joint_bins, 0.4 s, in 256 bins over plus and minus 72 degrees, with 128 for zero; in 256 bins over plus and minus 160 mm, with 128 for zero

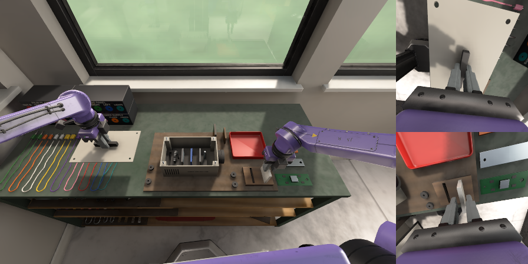R joints 124 70 31 120 66 72 31, 406 -327 104, 0 0 -100, -11 -99 0, 22. L joints 111 54 55 93 -53 -86 -38, 537 319 180, 0 0 -100, 100 -9 0, 13. Torso joints 817. Base. Head -6 52. Camera 126 -7 726, 62 -6 -78, -10 -100 0

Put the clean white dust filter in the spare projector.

125 127 128 127 128 125 130 59 128 128 128 128 128 128 128 20 128 128 128 128 128 128
